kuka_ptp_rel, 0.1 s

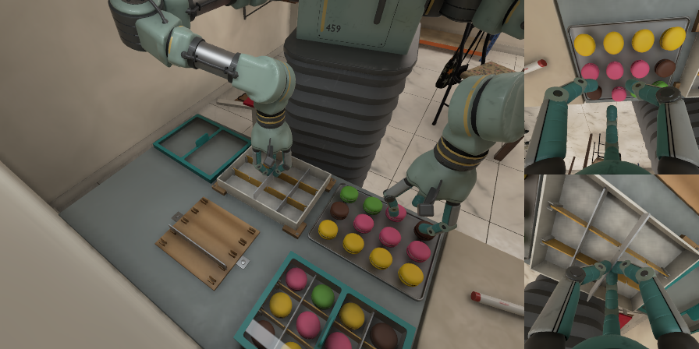R joints 89 28 -107 123 -128 87 -9, 388 -84 62, 2 4 -100, -18 -98 -5, 0, tips 0 -9 147, 6 4 146, -6 4 146. L joints 87 49 -92 118 -127 105 -39, 436 223 119, 0 0 -100, 25 -97 0, 47, tips 0 32 147, 27 -16 147, -28 -16 147. Torso joints 464. Base. Camera 801 77 553, -60 -28 -75, -40 92 -2

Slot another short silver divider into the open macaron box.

R: PTP_REL {A1 -0.22, A2 0.00, A3 -0.09, A4 -0.12, A5 -0.19, A6 -0.08, A7 0.18}
R: GRIP(0.5)
L: GRIP(47.4)
